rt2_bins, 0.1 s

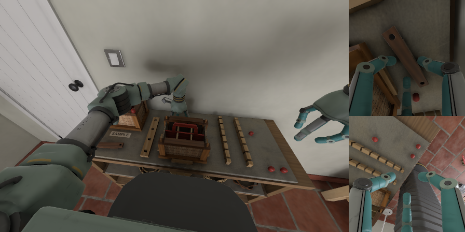R 376 -377 264, 0 0 -100, -100 -2 0, 51, tips 0 -34 147, 29 17 147, -29 17 147. L 585 50 47, -1 0 -100, 97 24 -1, 50, tips 0 33 147, 28 -16 147, -28 -17 146. Base. Camera 106 8 569, 69 9 -72, 13 -99 0

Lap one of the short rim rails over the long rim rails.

0 128 128 128 128 128 128 162 128 128 128 128 128 128 128 128 128 129 128 125 128 127 130 166 128 128 128 128 128 128 128 128 128 128 128 128
